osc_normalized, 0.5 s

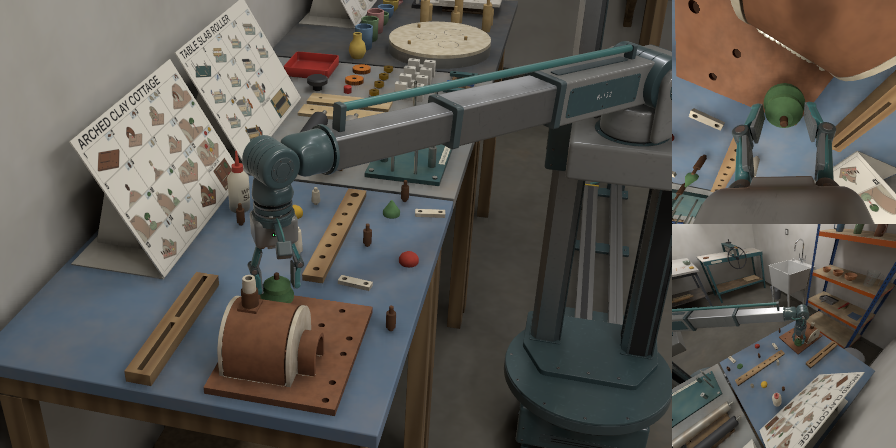R 777 -582 72, 0 0 -100, 52 -85 0, 52. Base. Camera 1973 -141 942, -83 -23 -51, -27 96 0

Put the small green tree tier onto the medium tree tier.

[-0.005, 0.001, 0.122, 0.000, 0.000, 0.000, -0.16, 0.000, 0.000, 0.000]
